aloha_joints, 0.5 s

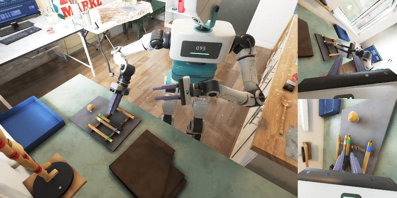R joints -22 61 19 136 29 -80 147, 432 -456 893, 63 -31 -71, -63 32 -70, 23. L joints 55 14 -57 105 -98 46 43, 399 -205 1043, -1 -96 -27, -44 -24 86, 40. Torso joints 325. Base. Camera 971 -147 1612, -68 -11 -73, -15 99 -1
[0.961, 0.240, -0.998, 1.830, -1.707, 0.806, 0.747, 0.31, -0.388, 1.059, 0.329, 2.370, 0.504, -1.398, 2.564, 0.18, 0.325, 0.000, 0.000, 0.000]

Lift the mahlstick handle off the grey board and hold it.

[0.962, 0.240, -0.997, 1.831, -1.708, 0.806, 0.748, 0.31, -0.403, 1.061, 0.316, 2.360, 0.471, -1.363, 2.581, 0.18, 0.325, 0.000, 0.000, 0.000]
